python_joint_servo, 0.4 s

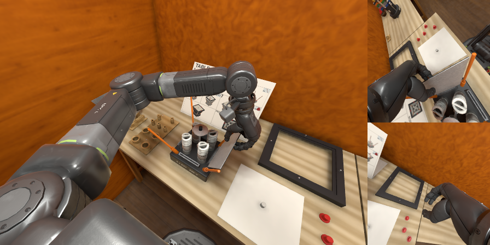R joints 105 61 -72 122 -106 101 -109, 426 -265 1141, 0 0 -100, 96 -27 0, 20, tips 15 29 124, 24 64 125, 6 64 125, -10 40 66, -21 40 59. L joints 87 29 -76 103 92 -85 -18, 413 52 1001, 4 33 -94, 0 94 33, 22, tips 15 -27 124, 23 -66 126, 6 -63 125, -10 -41 61, -21 -40 55. Torso joints 300. Base. Head 30 43. Camera 81 40 1393, 60 37 -71, 50 -86 -2
right.servo_j([1.829, 1.062, -1.262, 2.134, -1.846, 1.770, -1.899])
right.gripper.move(0.020)
right.move_thumb(0.015, 0.029, 0.124)
right.move_index(0.024, 0.064, 0.125)
right.move_middle(0.006, 0.064, 0.125)
right.move_ring(-0.010, 0.040, 0.066)
right.move_little(-0.021, 0.040, 0.059)
left.servo_j([1.518, 0.505, -1.329, 1.797, 1.599, -1.476, -0.308])
left.gripper.move(0.022)
left.move_thumb(0.015, -0.027, 0.124)
left.move_index(0.023, -0.066, 0.126)
left.move_middle(0.006, -0.063, 0.125)
left.move_ring(-0.010, -0.041, 0.061)
left.move_little(-0.021, -0.040, 0.055)
torso.move(0.300)
base.move(0.000, 0.000, 0.000)
head.move(0.530, 0.758)

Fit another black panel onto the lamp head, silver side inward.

right.servo_j([1.829, 1.063, -1.262, 2.135, -1.845, 1.771, -1.899])
right.move_little(-0.022, 0.040, 0.058)
left.servo_j([1.555, 0.479, -1.304, 1.785, 1.625, -1.503, -0.270])
left.move_thumb(0.015, -0.029, 0.124)
left.move_index(0.024, -0.065, 0.125)
left.move_middle(0.006, -0.065, 0.125)
left.move_ring(-0.010, -0.040, 0.066)
left.move_little(-0.021, -0.039, 0.060)
